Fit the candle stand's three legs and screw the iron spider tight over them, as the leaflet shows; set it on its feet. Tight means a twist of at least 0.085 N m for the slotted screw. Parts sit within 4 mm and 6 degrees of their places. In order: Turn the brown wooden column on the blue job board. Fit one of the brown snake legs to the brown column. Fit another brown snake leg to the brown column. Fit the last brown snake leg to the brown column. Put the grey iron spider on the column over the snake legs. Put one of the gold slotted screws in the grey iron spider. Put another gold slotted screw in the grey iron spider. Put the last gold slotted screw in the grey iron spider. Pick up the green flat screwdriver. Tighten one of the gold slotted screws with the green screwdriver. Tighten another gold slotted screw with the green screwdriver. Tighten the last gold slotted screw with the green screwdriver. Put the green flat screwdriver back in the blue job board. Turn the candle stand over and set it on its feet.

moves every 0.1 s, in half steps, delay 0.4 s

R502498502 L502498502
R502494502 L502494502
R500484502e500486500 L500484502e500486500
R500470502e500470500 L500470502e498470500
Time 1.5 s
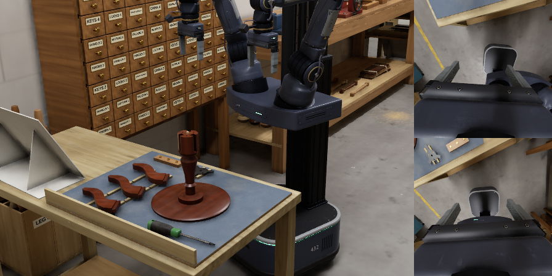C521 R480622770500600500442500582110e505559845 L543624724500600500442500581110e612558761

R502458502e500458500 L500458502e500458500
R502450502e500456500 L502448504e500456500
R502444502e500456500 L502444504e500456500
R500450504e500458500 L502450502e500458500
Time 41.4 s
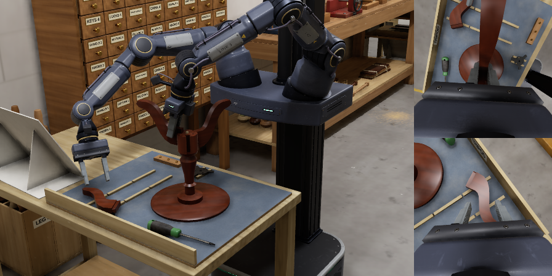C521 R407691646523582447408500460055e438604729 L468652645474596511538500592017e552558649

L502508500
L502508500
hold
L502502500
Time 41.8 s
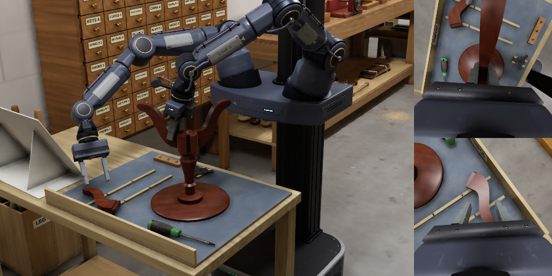C521 R407691646523582447408500460055e438604729 L468655645474596511538500592017e551559648

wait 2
R502504500500500500497
R502512500
R502526500
R502538502
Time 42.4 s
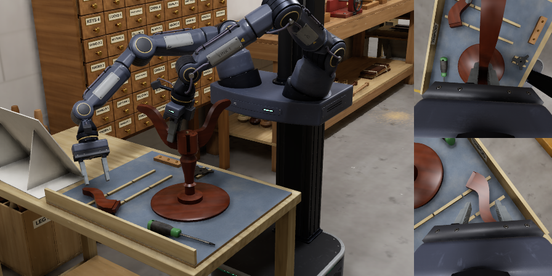C521 R407691646523582447408500460055e439604729 L468656645474596510538500592017e551560648

R502542502500500500496
R502542502500500500494
R502532500
R502518500
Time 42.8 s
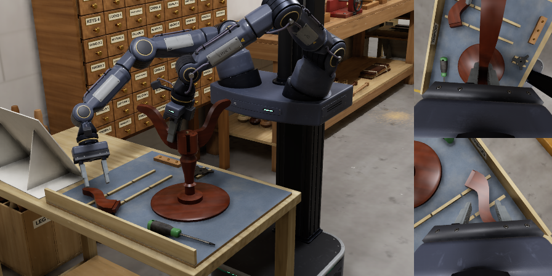C521 R407694646523582447408501460052e439608728 L468656645474596510538500592017e551560648

hold
hold
hold
R504498502500500500460 L502502500500500500516
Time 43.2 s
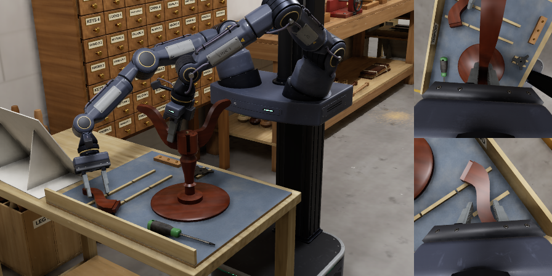C521 R407703646524582447408501460046e441617726 L468656645474596510538500592017e551560648

R504498502500500500460
R502498500500500502460
hold
R504496502500500500461
hold
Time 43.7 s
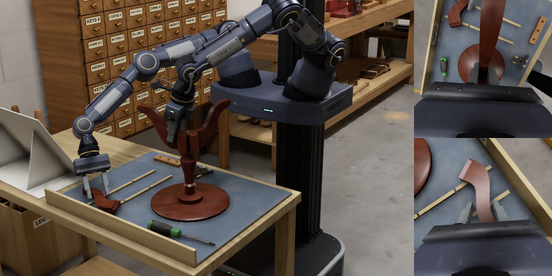C521 R407704646524582447408501460046e442618726 L468656645474596510538500592017e551560648

hold
hold
hold
hold
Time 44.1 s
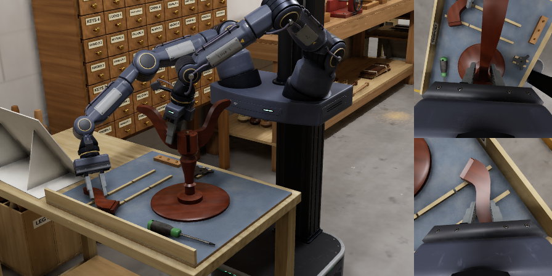C521 R407704646523582447408500460031e441617726 L468656645474596510538500592033e551560648

hold
R502480500 L504488500
R502458500 L504474500
R504428502500502500500 L506452501
R507410509500504498500 L508432501
R518406522504516494500 L508414499
R531412537509532489500 L508406501500502502500
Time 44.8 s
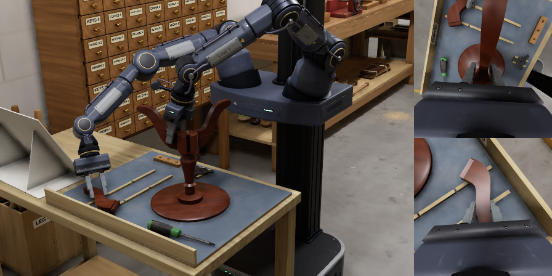C521 R407703646523582447408501460031e441616726 L468656645474596510538500592033e551560648

R544410554512548483500 L508410505499512506500
R554406569516558477500 L509420509501524512503
R562402578518564473500 L509434517500542522500
R565400582518568473500 L508446527497560532500
